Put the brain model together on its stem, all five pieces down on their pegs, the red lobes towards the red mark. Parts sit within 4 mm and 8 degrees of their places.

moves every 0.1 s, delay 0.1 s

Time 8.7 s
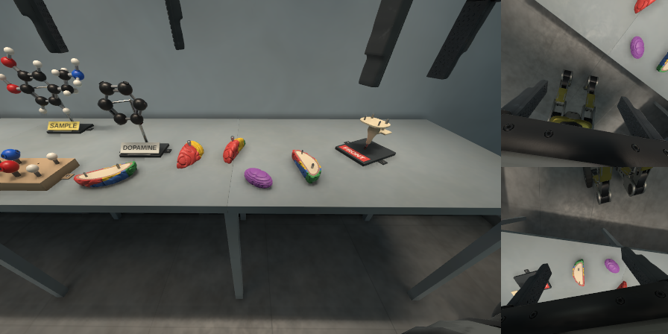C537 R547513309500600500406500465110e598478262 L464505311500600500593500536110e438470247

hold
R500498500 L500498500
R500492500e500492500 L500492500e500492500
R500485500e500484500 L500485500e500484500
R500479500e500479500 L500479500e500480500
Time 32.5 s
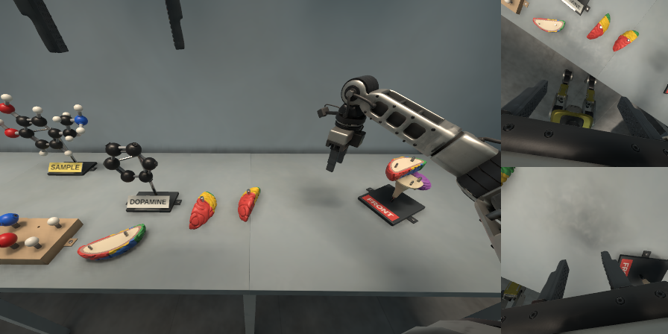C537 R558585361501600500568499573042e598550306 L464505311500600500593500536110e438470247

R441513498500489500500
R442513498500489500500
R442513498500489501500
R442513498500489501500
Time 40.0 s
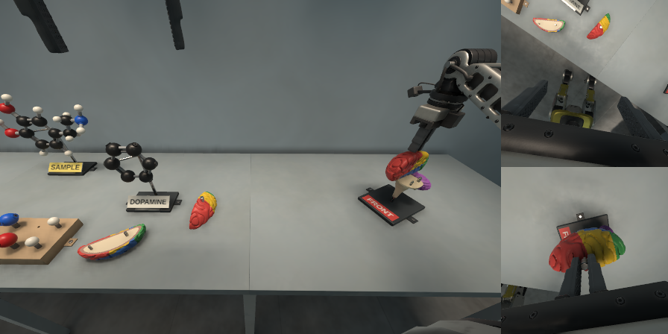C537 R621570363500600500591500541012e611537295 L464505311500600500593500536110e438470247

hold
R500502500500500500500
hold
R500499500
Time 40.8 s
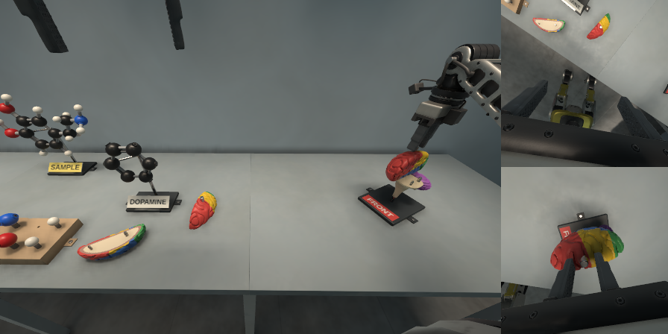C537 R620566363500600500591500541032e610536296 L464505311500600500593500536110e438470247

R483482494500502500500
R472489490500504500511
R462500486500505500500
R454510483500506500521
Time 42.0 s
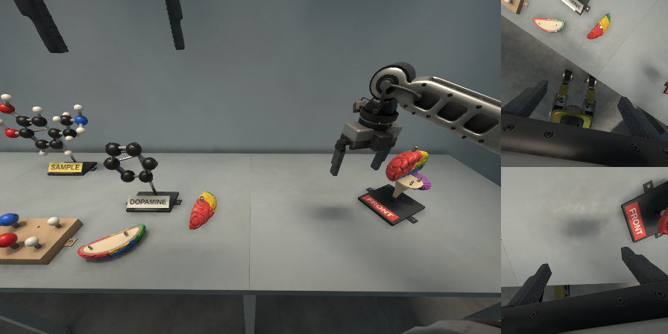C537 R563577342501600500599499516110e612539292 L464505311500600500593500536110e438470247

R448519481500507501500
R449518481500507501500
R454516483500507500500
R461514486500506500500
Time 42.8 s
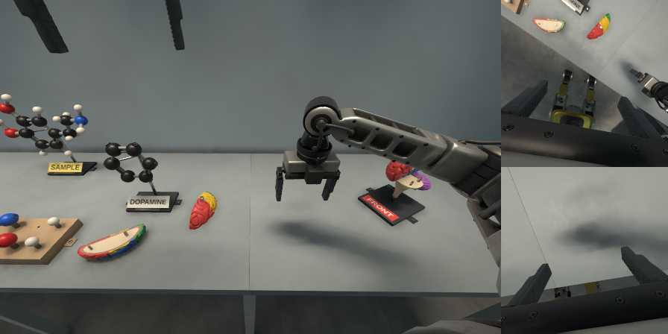C537 R533588331500600500600500501110e599548306 L464505311500600500593500536110e438470247

hold
hold
B499500503
B498500511
B497500524
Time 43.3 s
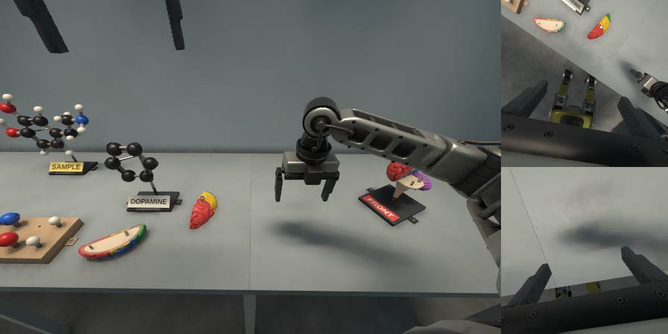C537 R533588331500600500600500501110e599548306 L464505311500600500593500536110e438470247

R499499500 B496500537
B495500548
R499500500 L499500499 B495500557
R499500500 L499500499 B494499564
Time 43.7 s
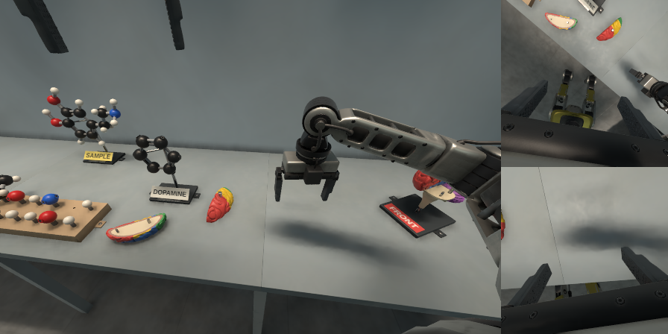C537 R533588331500600500600500501110e600548304 L464505311500600500593500536110e438470249

B493499570
B492500574
B492500576
B492499576
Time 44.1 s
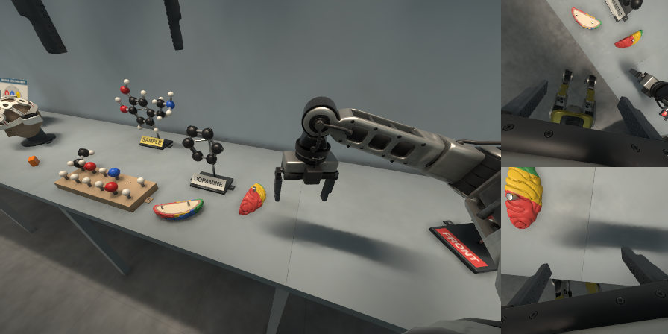C537 R532588331500600500600500501110e598548306 L464505311500600500593500536110e438470247

L500500500 B492499573
B493500568
B494500560
B495500552
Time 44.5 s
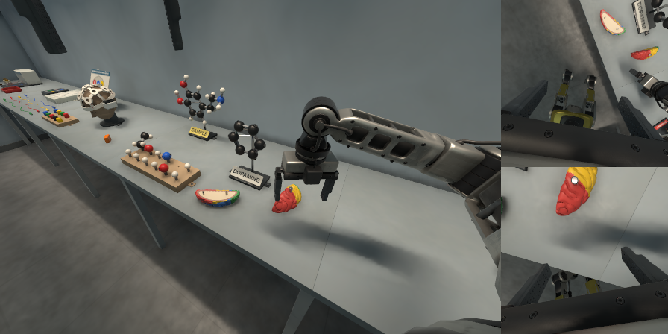C537 R532588331500600500600500501110e600548304 L464505311500600500593500536110e438470249

B496500542
L501500500 B497500530
R501500500 L501500501 B498500517
hold
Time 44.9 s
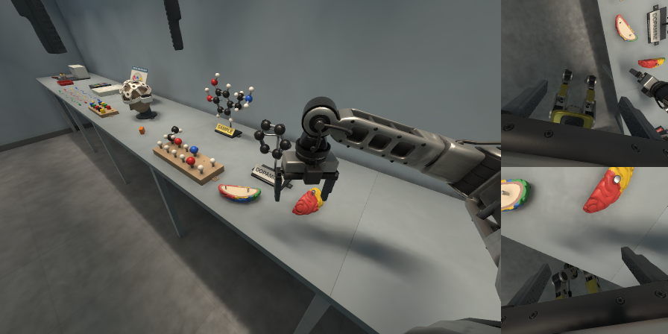C537 R533587331500600500600500501110e599548306 L464505311500600500593500536110e438470247

hold
L501500500
hold
L500500500
hold
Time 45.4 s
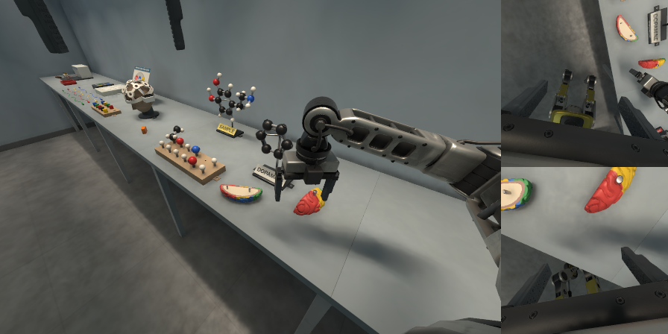C537 R533588331500600500600500501110e599548306 L464505311500600500593500536110e438470247

hold
R495499504 L500500500
R489497509500501500500
R480495517500503500500
R471494523500504500500e470498521
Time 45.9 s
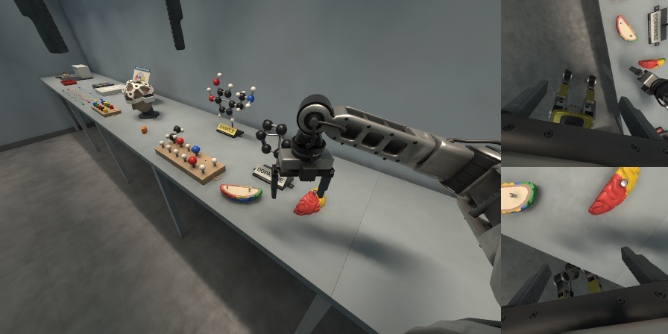C537 R528586335500600500600500499110e593549310 L464505311500600500593500536110e438470247

R463493529500504500500e463491524
R458491533500505500500e456483525
R457491535500505500500
R457492536501505500500
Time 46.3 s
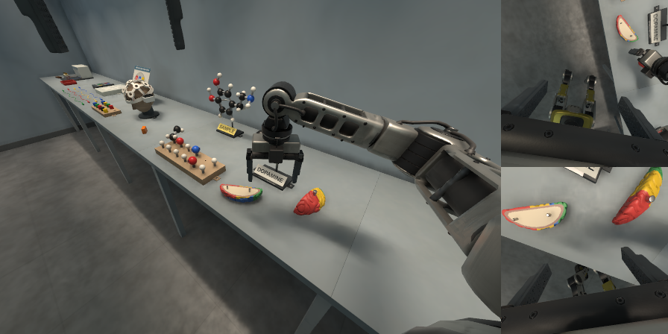C537 R511583349500600499600500492110e575543320 L464505311500600500593500536110e438470247

R458498534501505500500
R461504531501505500500
R468516526501504500500
R475526520501503501500
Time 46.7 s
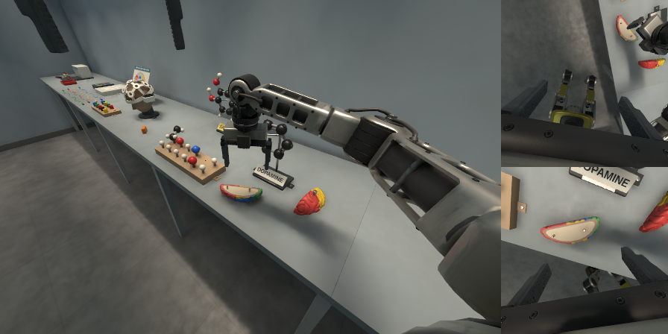C537 R494585363501600500599499485110e554542324 L464505311500600500593500536110e438470247

R485536513500502501500
R493539507
R497537503
R499530501501500500500
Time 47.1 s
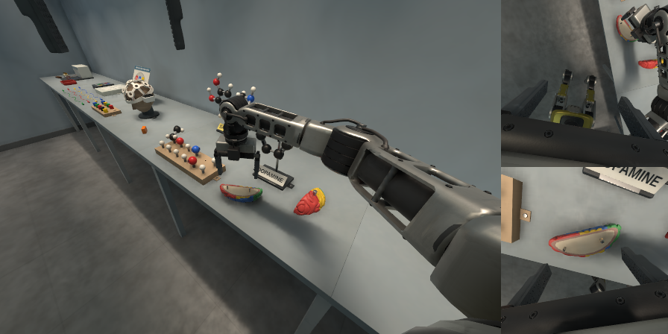C537 R490600366500600499599500483110e547548323 L464505311500600500593500536110e438470247

R500520500
R500512500
R500505500
hold
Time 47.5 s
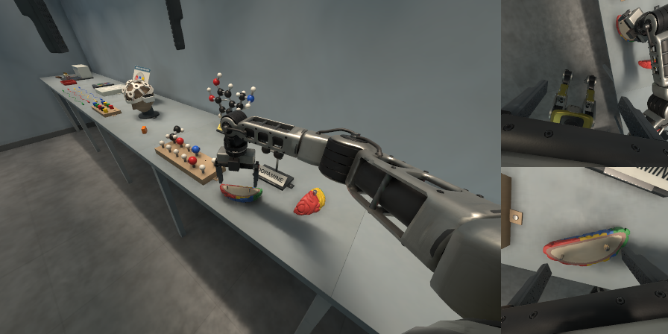C537 R490606366500600500599500483110e547551323 L464505311500600500593500536110e438470247

hold
R500504500
R500508501
R500512501
R500515501
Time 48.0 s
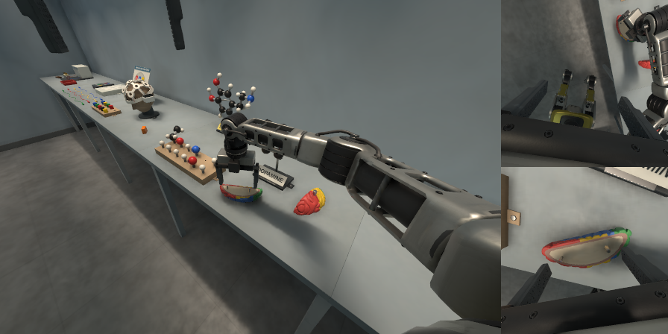C537 R490609367500600500599500483110e546552322 L464505311500600500593500536110e438470247

R500513501
R500509501500500500486
R500505500
hold
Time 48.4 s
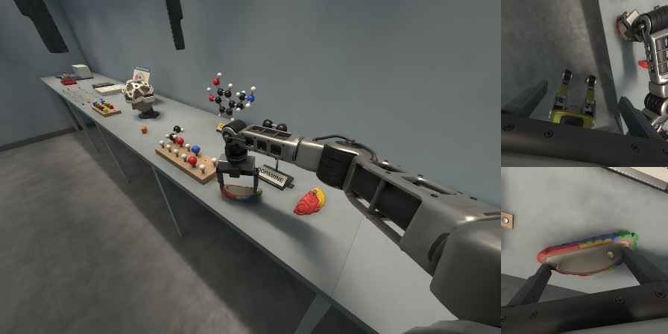C537 R490614367500600500599500483097e545554322 L464505311500600500593500536110e438470247

hold
R500500500500500500460
R500500500500500500460
R500500500500500500490
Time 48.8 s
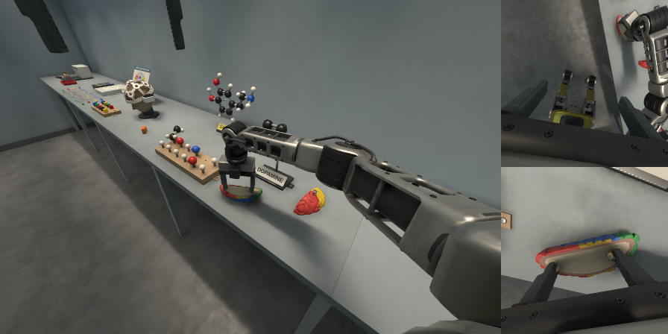C537 R490614367500600500599500483087e546554322 L464505311500600500593500536110e438470247

R500500500500500500490
R500499500500500500490
R500494500
R500486500
R500475500
R500465500
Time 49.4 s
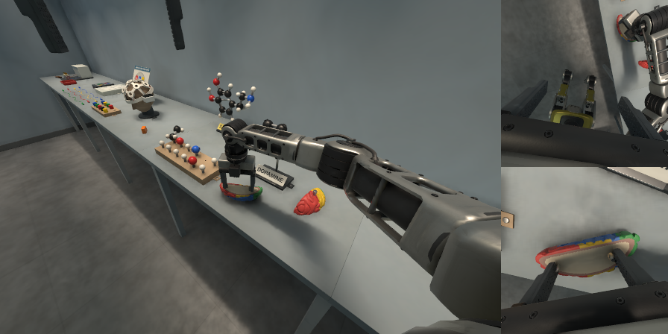C537 R490610367500600500599500483087e546551322 L464505311500600500593500536110e438470247

R501455499
R504450497
R511454492500498500500
R520462485500497500500
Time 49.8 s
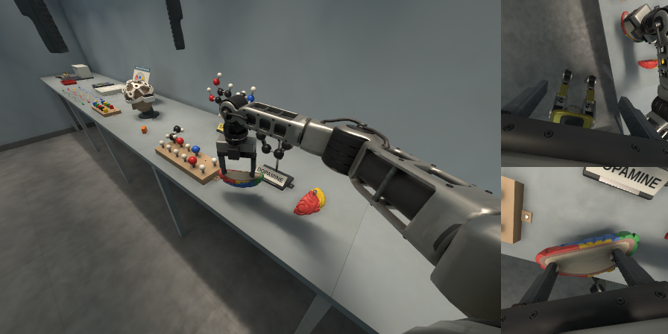C537 R491590366500600500599500484087e550543324 L464505311500600500593500536110e438470247

R532476477500496500500
R541488470499495500500
R547499465499495500500
R550505463499494500500
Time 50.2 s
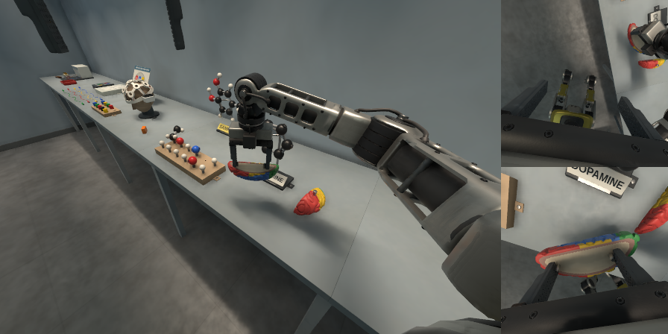C537 R506581355500600501600500490087e571542321 L464505311500600500593500536110e438470247

R552509462499494500500
R551510463499494500500
R546510466499494500500
R539509470499495500500
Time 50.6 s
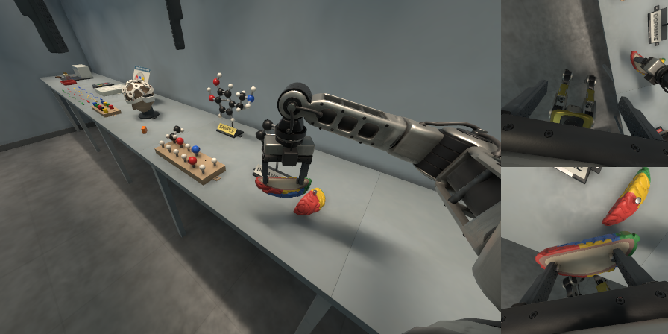C537 R528585339500600501600500499087e595544309 L464505311500600500593500536110e438470247

R528507478499497499500
R517505487499498499500
R508502494
hold
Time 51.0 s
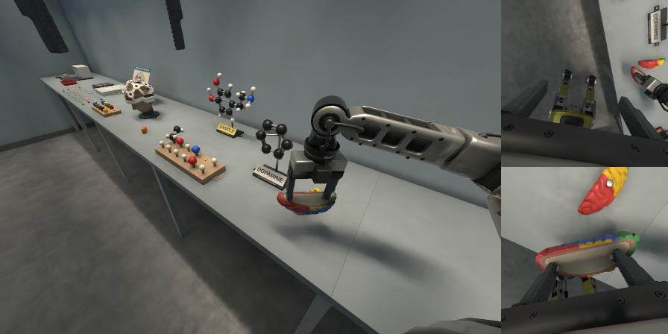C537 R538588331500600500600500504087e604543302 L464505311500600500593500536110e438470247

R500500500
hold
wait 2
B501500497
B502500487
